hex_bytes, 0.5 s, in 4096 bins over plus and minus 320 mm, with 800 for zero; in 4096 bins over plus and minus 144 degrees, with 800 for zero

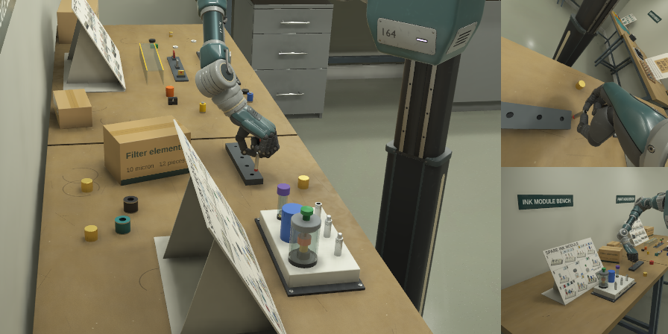R 50 734 1591, 0 100 -1, 99 0 -14, 0, tips 18 36 105, 19 55 108, 6 43 66, -10 40 59, -21 40 54. Base. Camera 803, 2 43 90, 100 -5 0

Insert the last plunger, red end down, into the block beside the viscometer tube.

5BF9B073D8037FD84DFFF8028088017FE7FA8008018077EE7FA80A7F57FE8087F3800800800
